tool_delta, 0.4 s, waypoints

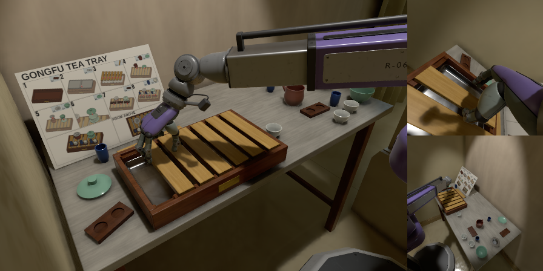R -128 471 591, -1 100 1, -85 0 -53, 61, tips 15 9 122, 24 85 123, 6 86 123, -9 30 76, -17 31 66. Base. Camera 575, -2 58 82, 100 3 0

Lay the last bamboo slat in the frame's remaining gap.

R438486493500501555507t500496500i500503500m501504500r500501502l500502505
